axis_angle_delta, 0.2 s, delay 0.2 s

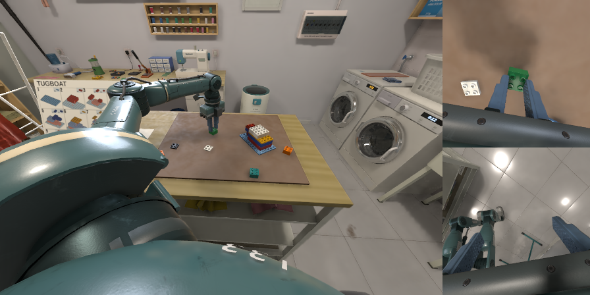R 301 -413 229, 0 0 -100, 0 -100 0, 110. L 485 509 61, -1 0 -100, 100 1 -1, 25. Base. Head 45 41. Camera 89 60 457, 53 53 -66, 71 -71 0

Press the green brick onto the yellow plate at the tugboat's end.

right position: 0.0 0.0 0.1; rotation: 0.41 -0.90 0.10 0.1
left position: 3.2 -7.4 4.1; rotation: 0.00 -0.01 -1.00 6.0; gripper: 0.0
base: 0.0 0.0 0.0
